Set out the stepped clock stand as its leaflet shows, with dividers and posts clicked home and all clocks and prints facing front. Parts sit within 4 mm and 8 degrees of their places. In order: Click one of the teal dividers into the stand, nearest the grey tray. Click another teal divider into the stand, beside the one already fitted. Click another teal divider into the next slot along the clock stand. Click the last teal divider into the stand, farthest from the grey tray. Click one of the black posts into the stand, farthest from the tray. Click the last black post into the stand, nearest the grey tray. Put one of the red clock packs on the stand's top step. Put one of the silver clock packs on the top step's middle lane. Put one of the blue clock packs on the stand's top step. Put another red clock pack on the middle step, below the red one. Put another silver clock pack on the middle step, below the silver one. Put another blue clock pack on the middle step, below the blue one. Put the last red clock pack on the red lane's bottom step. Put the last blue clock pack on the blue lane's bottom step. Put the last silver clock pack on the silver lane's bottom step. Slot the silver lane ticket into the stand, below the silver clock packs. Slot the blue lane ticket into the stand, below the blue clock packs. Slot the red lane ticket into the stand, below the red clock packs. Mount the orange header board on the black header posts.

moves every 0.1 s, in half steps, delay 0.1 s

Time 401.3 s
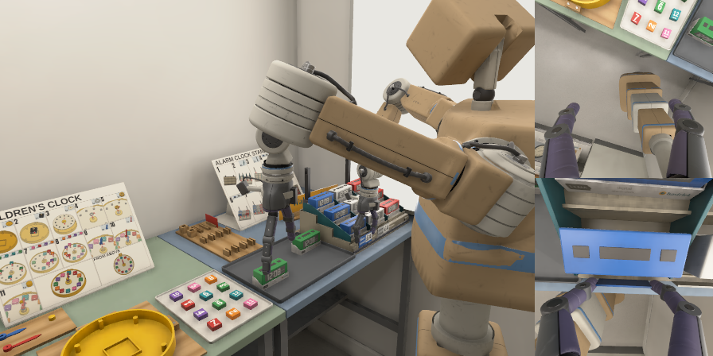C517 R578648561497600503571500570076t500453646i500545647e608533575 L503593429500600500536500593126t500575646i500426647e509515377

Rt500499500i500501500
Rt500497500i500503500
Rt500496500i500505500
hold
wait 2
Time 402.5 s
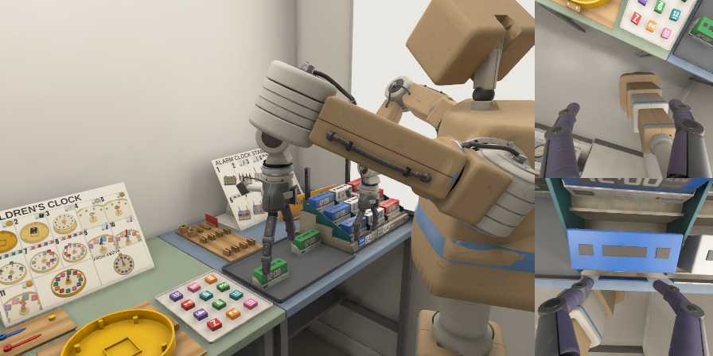C517 R578642561497600503571500570088t500447646i500552647e611528575 L503593429500600499536500593126t500575646i500426647e509515377

R460436461499506497500e462456477
R434450450496510494500
R427458447495510496500
R435466453496510498500
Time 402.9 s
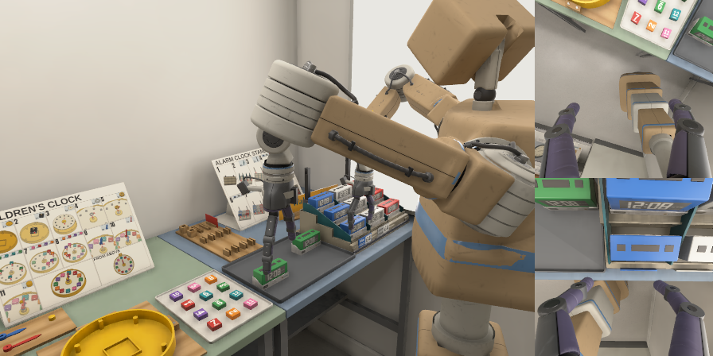C517 R570631554498600502574500567088t500447646i500552647e604521571 L503593429500600499536500593126t500575646i500426647e509515377

R452474464496508498500
R467480475
R484488487498502499500
hold
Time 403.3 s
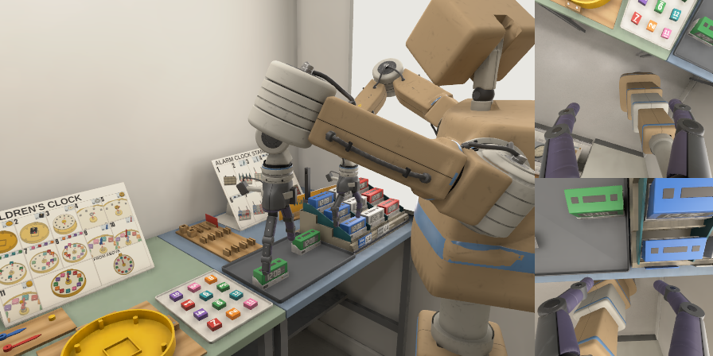C517 R558626546500600500578500563088t500447646i500552647e593517564 L503593429500600500536500593126t500575646i500426647e509515377

hold
R501498498
hold
B500498504
B500494512
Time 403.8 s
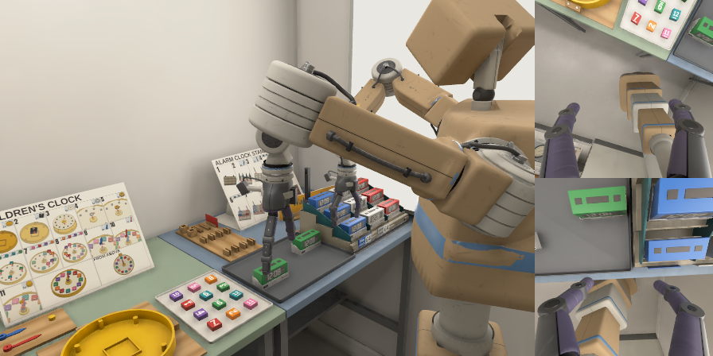C517 R558626546500600500578500563088t500447646i500552647e593517564 L503593429500600500536500593126t500575646i500426647e509515377

B500489521
B499485529
B499481538
B500477546
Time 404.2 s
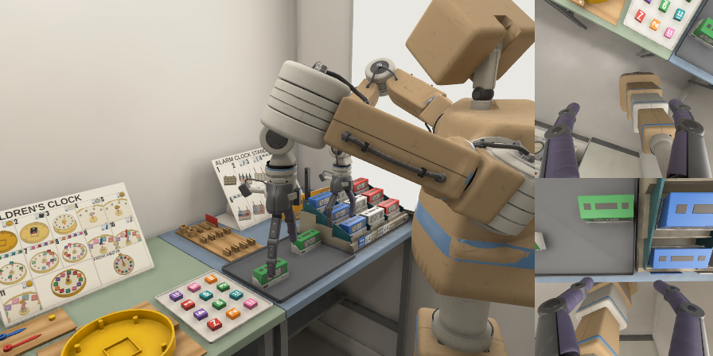C517 R552626547501600500573500568088t500447646i500552647e584517569 L506593426500600500529500596126t500575646i500426647e517515375

B500474552
B500469561
B500467565
B500464571
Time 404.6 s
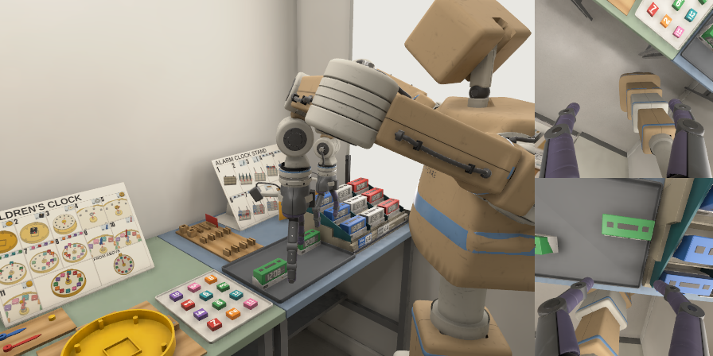C517 R541626548500600500563500578088t500447646i500552647e571517573 L512593422500600500515500599126t500575646i500426647e529515373

B500463574
B500461577
B501460579
B501458582
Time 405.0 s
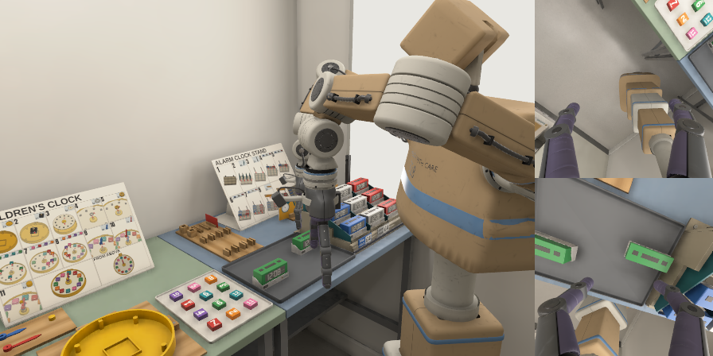C517 R521626546500600500541500591088t500447646i500552647e540517578 L525593417500600500490500599126t500575646i500426647e556515374

B501457584
B500459581
B500459580
B501460579
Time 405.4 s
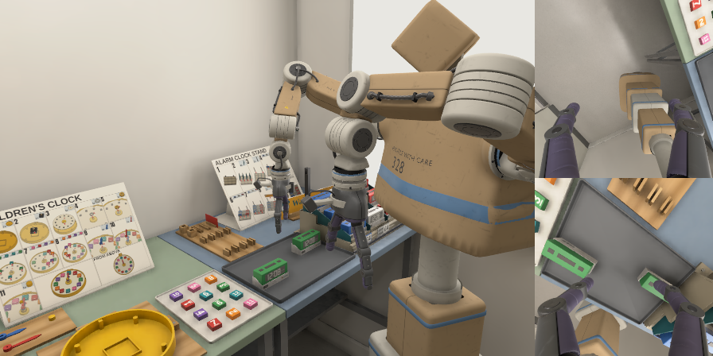C517 R502626539501600500517500599088t500447646i500552647e513517575 L538593415500600500465500594126t500575646i500426647e579515381

B501463573
B500464571
B500468565
B500470559
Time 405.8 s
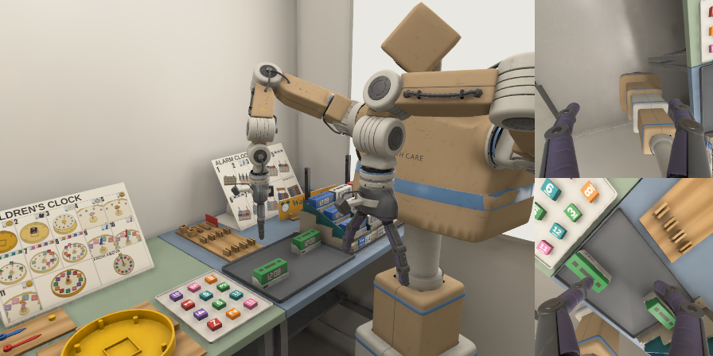C517 R489626531501600500498500600088t500447646i500552647e496517570 L548593416500600500448500585126t500575646i500426647e593515389

B500474551
B500478544
B499481537
B499485528
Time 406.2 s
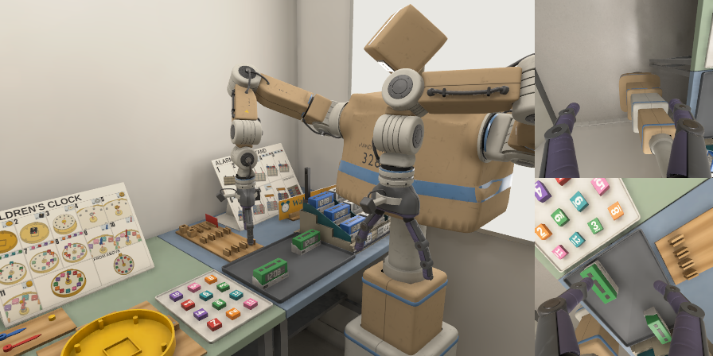C517 R479626521500600500480500598088t500447646i500552647e478517560 L557593418500600500434500575126t500575646i500426647e607515400

B500490520
B500495511
hold
R504496500
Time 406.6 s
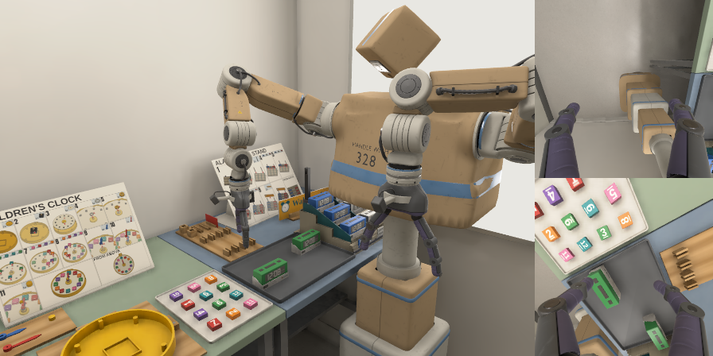C517 R476626518500600500475500597088t500447646i500552647e474517557 L559593419500600500430500571126t500575646i500426647e609515403

hold
hold
hold
hold
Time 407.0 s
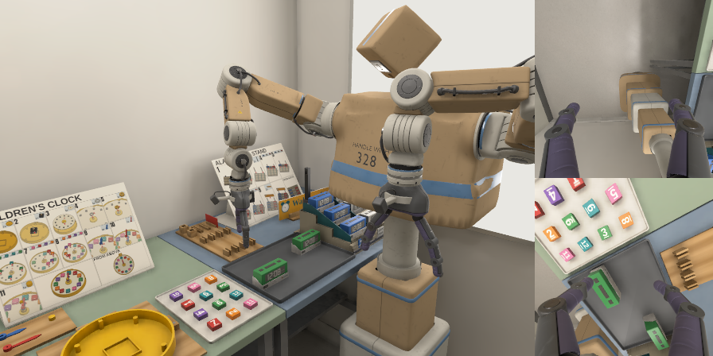C517 R477626518500600500475500597088t500447646i500552647e474517558 L560593419500600500430500571126t500575646i500426647e609515403

hold
R490500520500496500500
R477504545500494500500
R466508567500490498500
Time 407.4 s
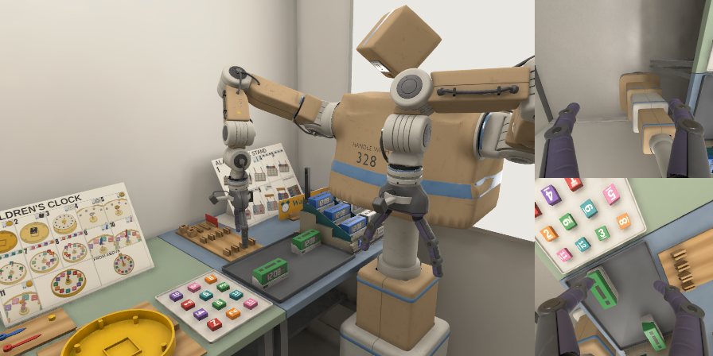C517 R474626522500600500473500596088t500447646i500552647e474517562 L560593419500600500430500571126t500575646i500426647e609515403

R458510581502488498500
R454510587502486500500
R454510587500486500500
R458510589500486500500
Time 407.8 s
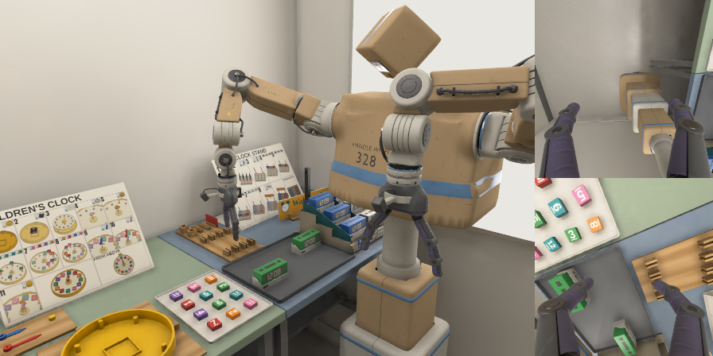C517 R465629538502600501465500594088t500447646i500552647e474520574 L559593420500600500430500571126t500575646i500426647e609515403

R462510593502486500500
R468510597504484500500
R472510599502484500500e517528560
R474510599502486500500
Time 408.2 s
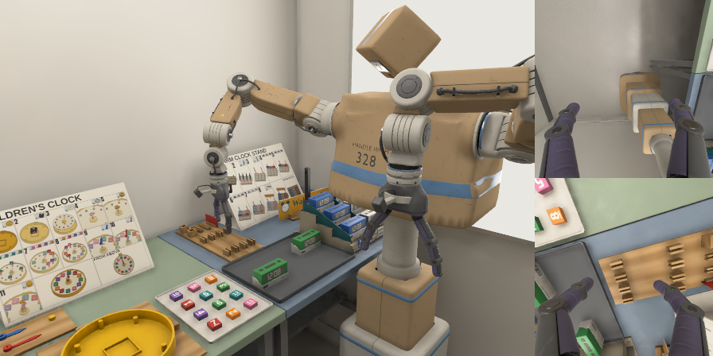C517 R456632561503600501453500588088t500447646i500552647e478526594 L559593419500600500430500571126t500575646i500426647e609515403

R478512599502486500500
R478510597504484500500
R474508597504484500500
R472508597504486500500
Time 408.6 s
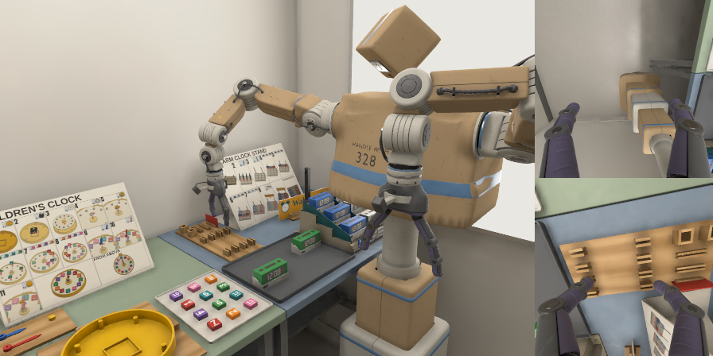C517 R451635580504600502445500583088t500447646i500552647e482529602 L559593420500600500430500571126t500575646i500426647e609515403

R470510597502486500500e498502498
R468510593502486500500e488500482
R466508591502486500500e481498470
R470506579502488500500e479506468
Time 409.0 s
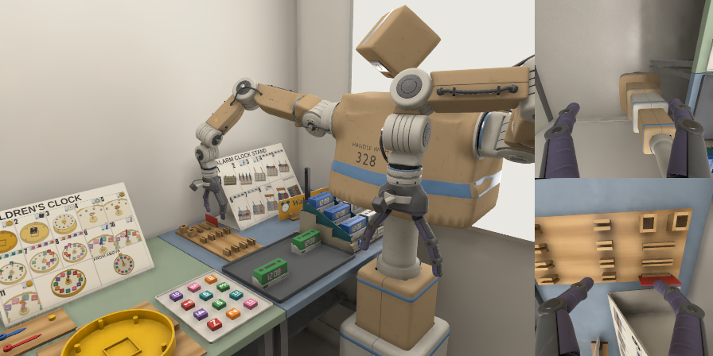C517 R442638603505600504435501576088t500447646i500552647e481529601 L559593420500600500430500571126t500575646i500426647e609515403

R476504569502490500500e479518474
R483504552502492502500e486518484
R489500536502494502500e490516490
R496498520e494512494
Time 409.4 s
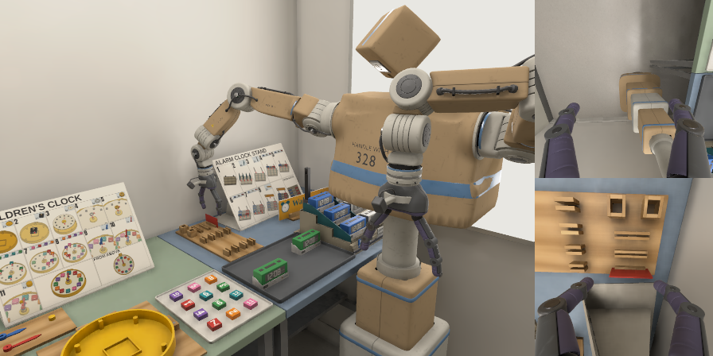C517 R437640615506600505431500572088t500447646i500552647e478532597 L559593420500600500430500571126t500575646i500426647e609515403

hold
hold
hold
R504496500
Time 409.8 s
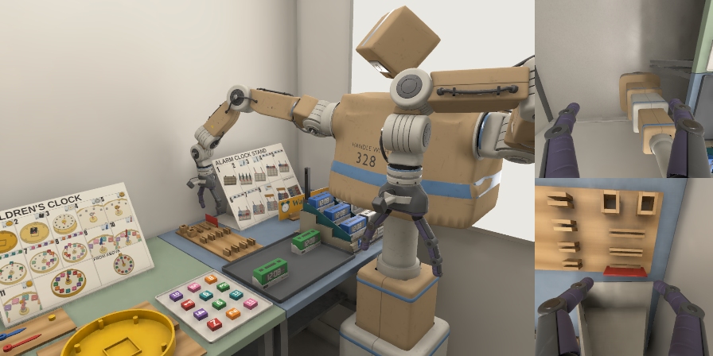C517 R437640615505600505430500572088t500447646i500552647e478532597 L559593420500600500430500571126t500575646i500426647e609516403

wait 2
R504512504
R502526506e492526492
R502526504e492524490
R502520500e494522494
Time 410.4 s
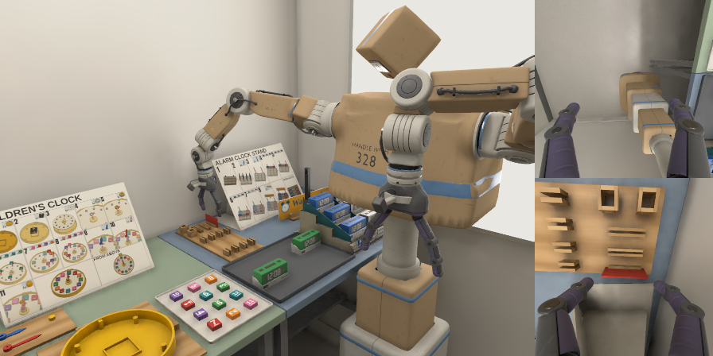C517 R437644616506600506430500572088t500447646i500552647e476536596 L559593420500600500430500571126t500575646i500426647e609515403

R502518500e496518492
R504516500e496518494
R504508500e498510494
R504500500
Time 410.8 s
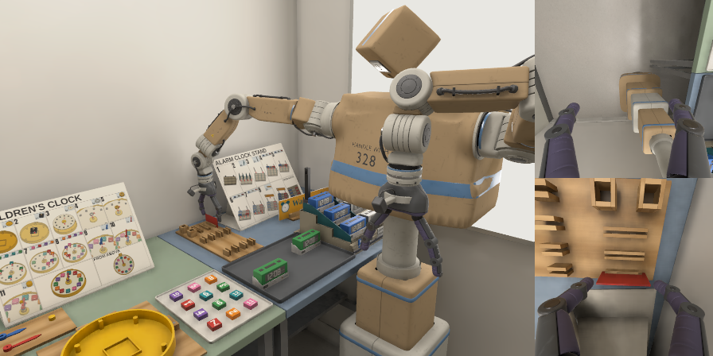C517 R437649616505600505430500572088t500447646i500552647e476539595 L559593419500600500430500571126t500575646i500426647e609515403

hold
hold
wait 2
Rt500506500i500495500
hold
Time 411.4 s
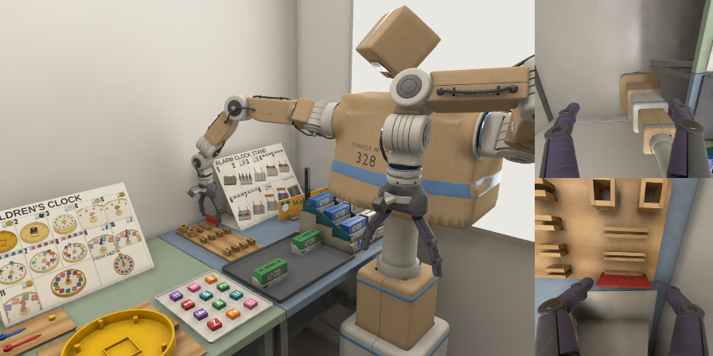C517 R437649616505600505430500572087t500448646i500552647e476539595 L559593420501600500430500571126t500575646i500426647e609515403

hold
Ri500495500
Ri500495500
Rt500496500i500499500
Rt500501500i500496500
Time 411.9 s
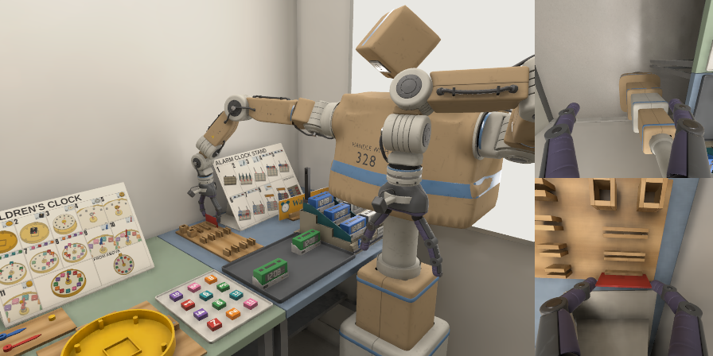C517 R437649616505600505430500572078t500451646i500546647e476539595 L559593420501600500430500571126t500575646i500426647e609515403

Rt500506500i500491500
Rt500509500i500486499
Rt500509500
Ri500487499
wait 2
R504484500
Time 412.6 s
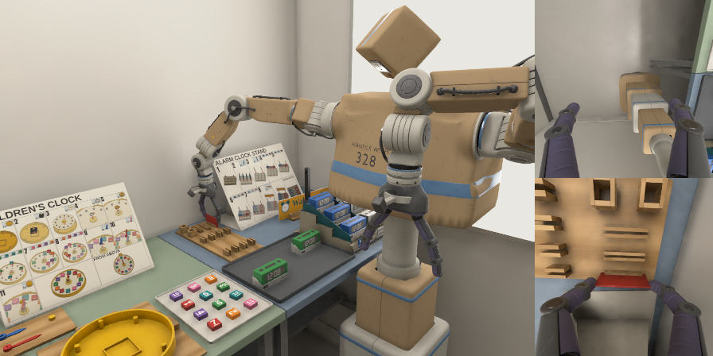C517 R437649616505600505430500572075t500452646i500544647e476539595 L559593420501600500430500571126t500575646i500426647e609515403

R504468500
R502454498
R504446490e502456484
R515442468500504500500e503440476
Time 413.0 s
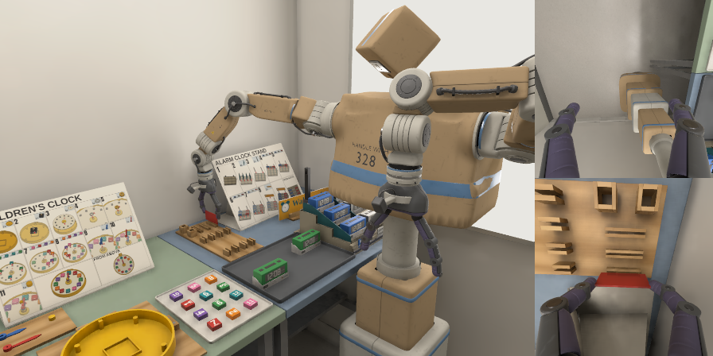C517 R437642616505600505430500572075t500452646i500544647e476532594 L559593420501600500430500571126t500575646i500426647e609515403

R529444441500508500500
R540454423500510500500
R548468417500512498500
R548472411498512498500
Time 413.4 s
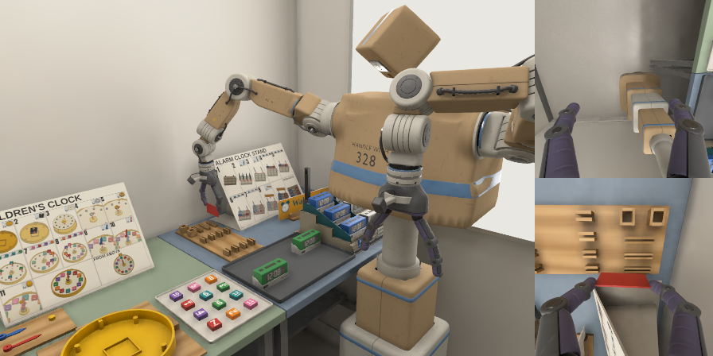C517 R441633605504600505434499575075t500452646i500544647e478520590 L559593419501600500430500571126t500575646i500426647e609515403

R546474411498512498500
R546476409500512500500
R544478409500514500500e507474476
R542478409498514500500e508482484
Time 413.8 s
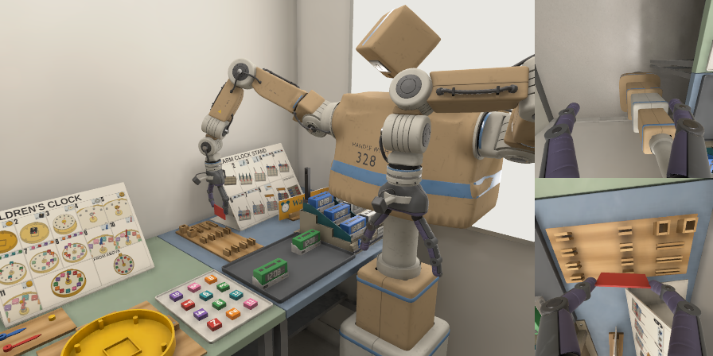C517 R452628583504600505442498582075t500452646i500544647e482509583 L559593420501600500430500571126t500575646i500426647e609515403

R540480407496516500500e504488488
R540482405498516502500e498500494
R538482405498514502500e494506494
R538482407498514502500e490508484
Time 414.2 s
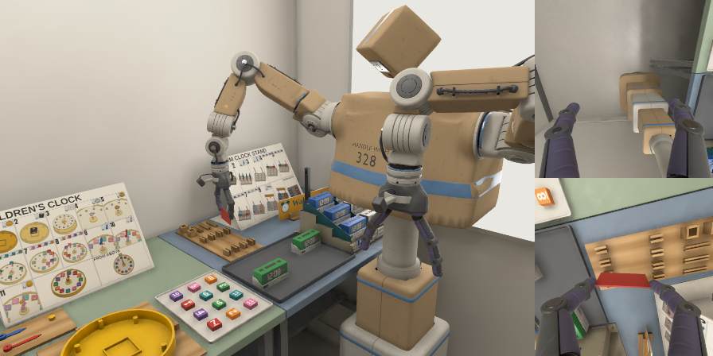C517 R460624563503600503452499588075t500452646i500544647e482507581 L559593420501600500430500571126t500575646i500426647e609515403

R538482407498514502500e485510476
R538482407498514502500e483512468
R538482405498514502500e483512456
R540482405498514502500e483514450
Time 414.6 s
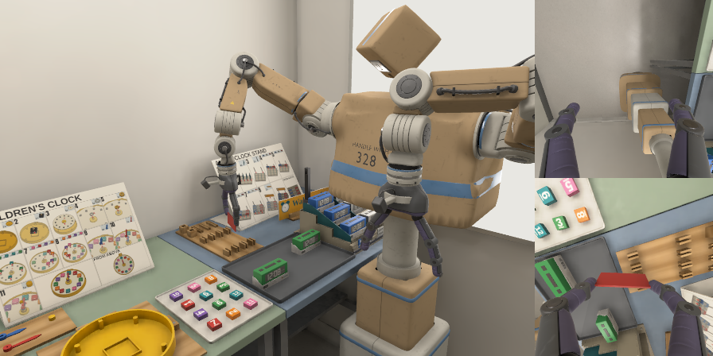C517 R466621545502600502460499592075t500452646i500544647e480508577 L559593419501600500430500571126t500575646i500426647e609515403

R538482407496514502500e483518450
R534484417496514500500e485520452
R528486431498512500500e491512452
R523488447498508502500e493510460
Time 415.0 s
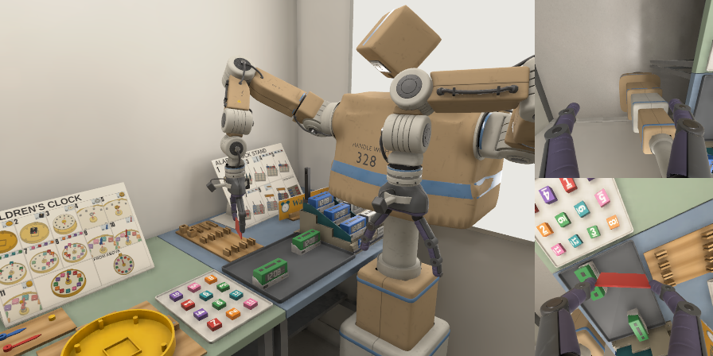C517 R474618523501600501472499596075t500452646i500544647e477512564 L559593419501600500430500571126t500575646i500426647e609515403

R519490464498506502500e493512472
R512494480e494512486
Re498504494
hold
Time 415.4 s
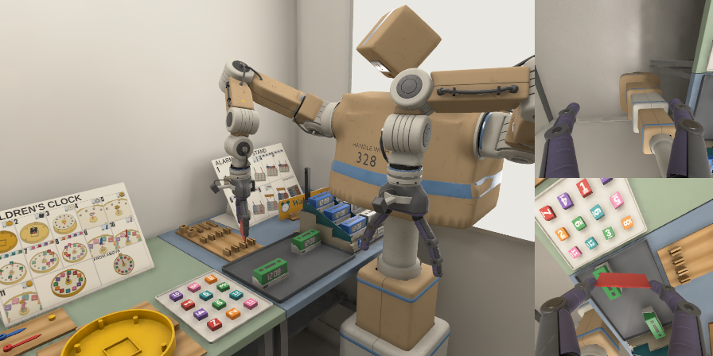C517 R477617517500600501475499597075t500452646i500544647e476513560 L559593419500600500430500571126t500575646i500426647e609515403

hold
hold
B500501496
B500504490
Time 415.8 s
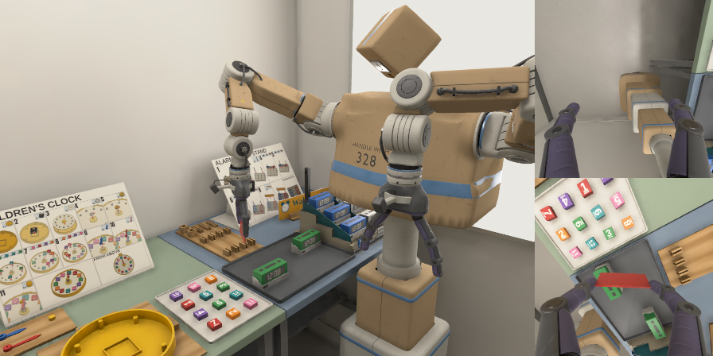C517 R477617517500600500475500597075t500452646i500544647e476513561 L559593419500600500430500571126t500575646i500426647e609515403

B501507483
B502509476
B502512468
B502515461
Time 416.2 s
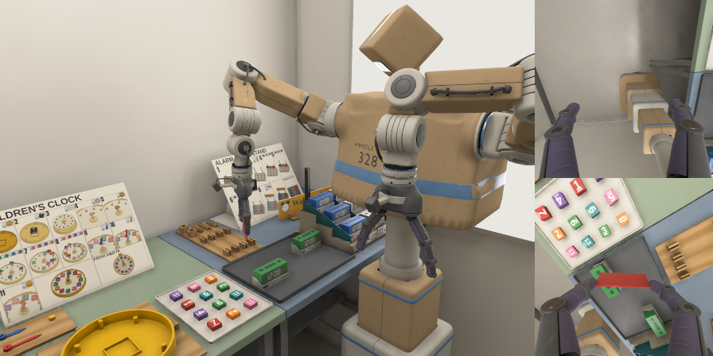C517 R479617521500600500481500598075t500452646i500544647e482513566 L556593419500600500434500575126t500575646i500426647e603515399

B503518455
B503520449
B503522443
B504524438
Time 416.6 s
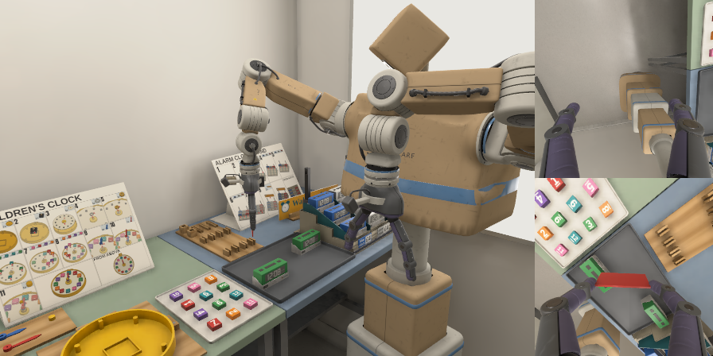C517 R486617531500600500495500600075t500452646i500544647e496513575 L547593419501600500446500584126t500575646i500426647e590515391

B505526433
B505528428
B505529425
B506530422
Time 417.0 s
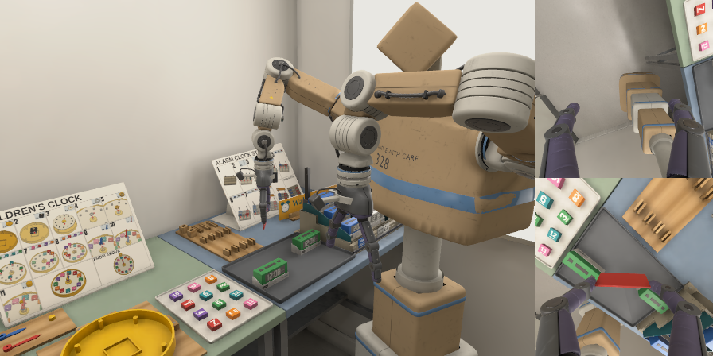C517 R495617541500600500513500599075t500452646i500544647e511513582 L535593420501600500462500592126t500575646i500426647e575515386

B506531419
B506532417
B506531418
B506532416
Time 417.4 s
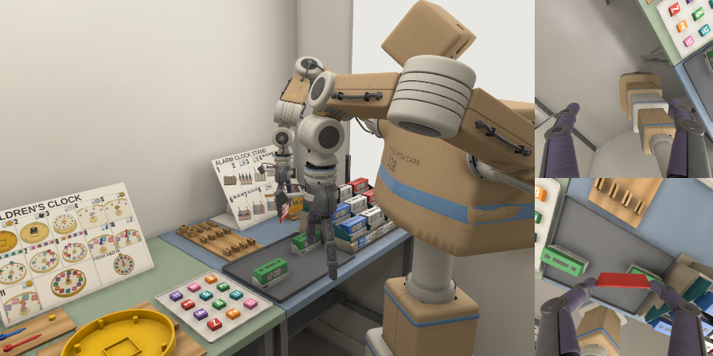C517 R514617553500600500540500592075t500452646i500544647e543513589 L519593426500600500488500599126t500575646i500426647e545515383

B506533416
B506532417
B506532417
B506531420
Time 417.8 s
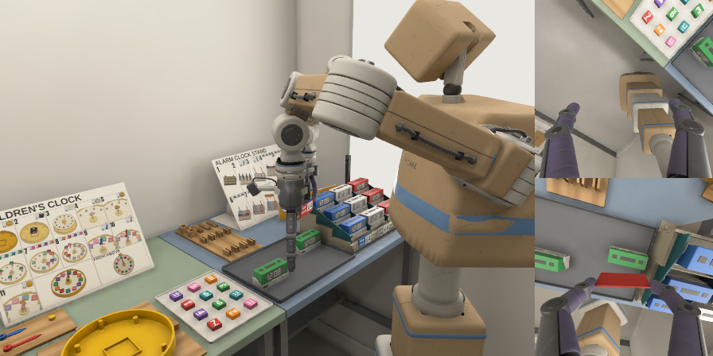C517 R533617560500600500561500579075t500452646i500544647e570513587 L506593435500600500514500599126t500575646i500426647e521515387

B506530423
B506529426
B505527431
B504524436
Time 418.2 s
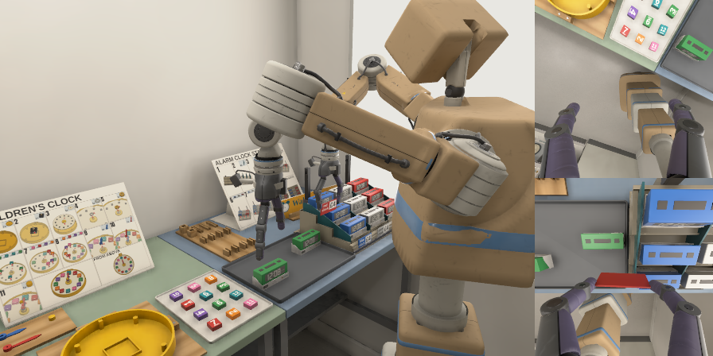C517 R549617561500600500576500565075t500452646i500544647e588513582 L498593445500600499534500594126t500575646i500426647e505515393

B504522441
B503521446
B503519452
B503517457
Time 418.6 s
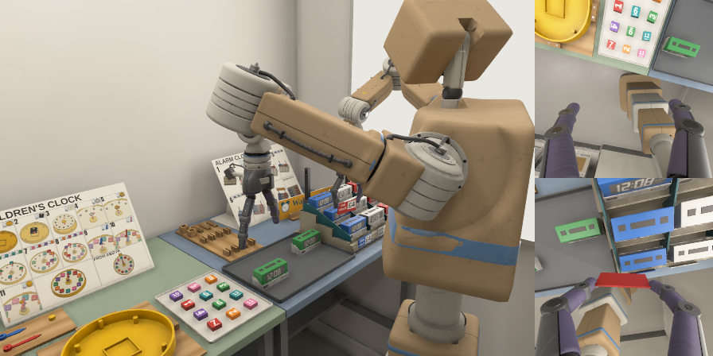C517 R565617560500600500588500548075t500452646i500544647e609513571 L492593456500600499552500586126t500575646i500426647e487515405

B502514464
B501511471
B501509478
B501506485
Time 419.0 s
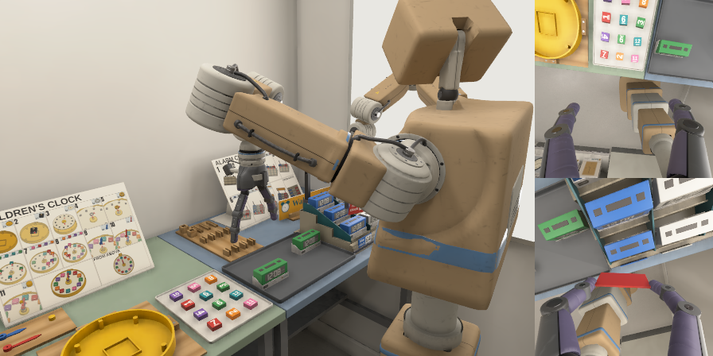C517 R573617558500600500592500539075t500452646i500544647e617513565 L489593462500600499560500580126t500575646i500426647e480515411

hold
hold
hold
hold
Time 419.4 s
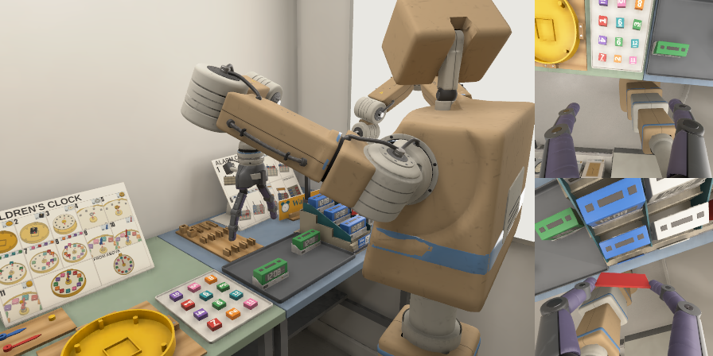C517 R574617557500600500593500537075t500452646i500544647e618513565 L489593463500600499562500579126t500575646i500426647e479515412

hold
R515502514500496498500
R532508536502492498500
R548512555502488496500
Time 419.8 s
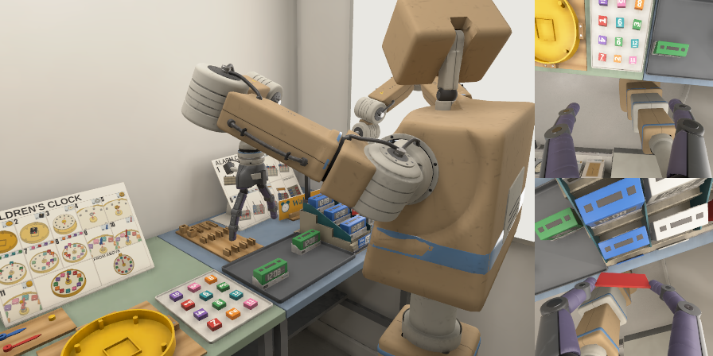C517 R575617559501600500592499539075t500452646i500544647e618514565 L489593463500600500562500579126t500575646i500426647e479515412

R559516567502486496500
R569518568505484494500
R576520564505484494500
R578520559505484494500
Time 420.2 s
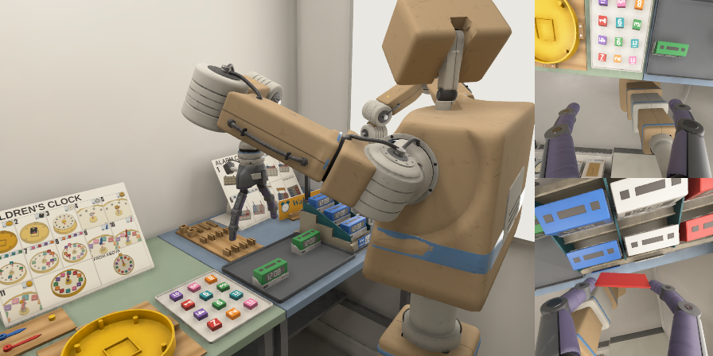C517 R588621573503600502588496548075t500452646i500544647e628517567 L489593463500600500562500579126t500575646i500426647e479515411

R582518557507482495500e552528506
R580518557507482495500
R578518559505484494500
R574518562507482495500
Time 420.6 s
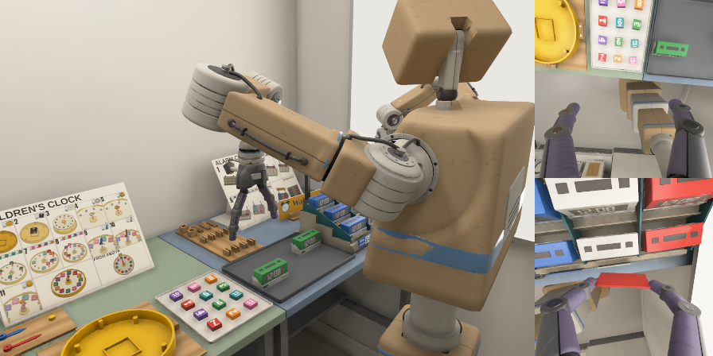C517 R607627588507600506580491560075t500452646i500544647e644523568 L489593463500600500562500579126t500575646i500426647e479515411

R568520560507482495500
R553532546504488496500
R535542530504494498500
R517540514504496498500
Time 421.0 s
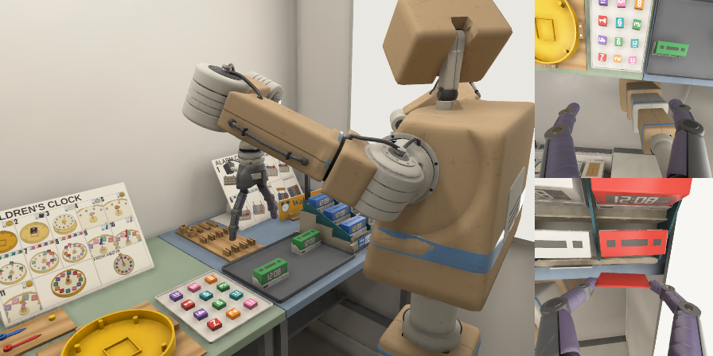C517 R619632599508599509573488567075t500452646i500544647e647527568 L489593463500600500561500579126t500575646i500426647e479515411

R506532503
R500516496
hold
hold
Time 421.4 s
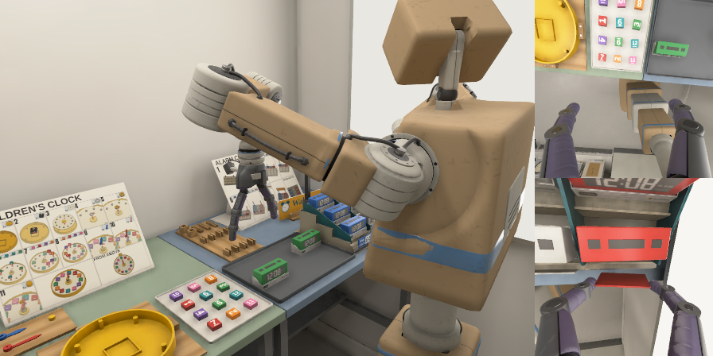C517 R622640602509599510572486568075t500452646i500544647e646531570 L489593463500600499562500579126t500575646i500426647e479515411

hold
hold
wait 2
R500498496
R500502498
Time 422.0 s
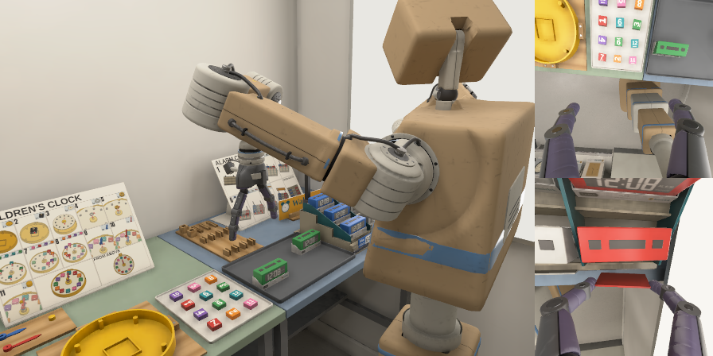C517 R622640601509599511572486568075t500452646i500544647e646531570 L489593463500600499562500579126t500575646i500426647e479515411

R500506498500500502500
R500508498
R502508498500500502500
R500508498
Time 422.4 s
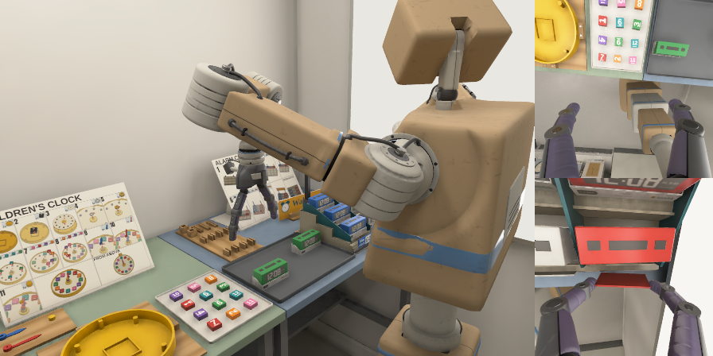C517 R622642602508599510572487568075t500452646i500544647e645532570 L489593463500600499562500579126t500575646i500426647e479515411

R500506498502500502500
R498504498
R494502497500500502500
R494498497
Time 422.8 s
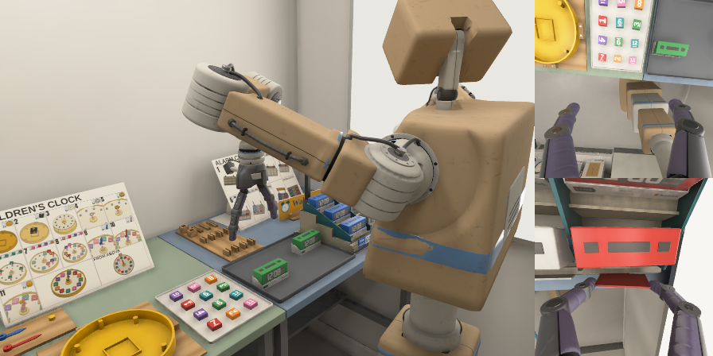C517 R621644602507599511572488568075t500452646i500544647e645533570 L489593463500600499562500579126t500575646i500426647e479515411

R496498500498500504500
R500500500495500508500
R504502500491500509500
R504502500491498511500
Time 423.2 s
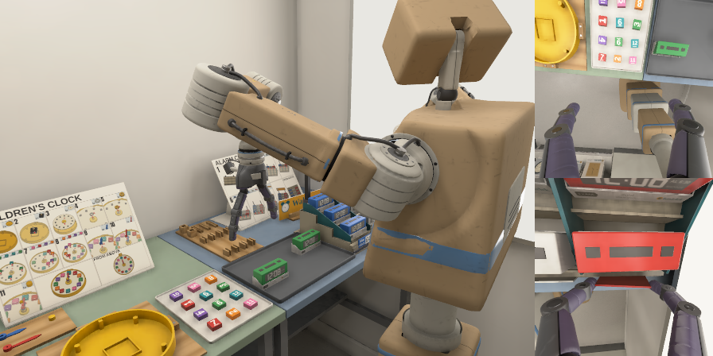C517 R620645602504600508572491568075t500453646i500544647e645534570 L489593463500600499561500579126t500575646i500426647e479515411

R504502500491498509500e496504502
R502500500493500505500
R502502498496500502500
R502504498496500500500
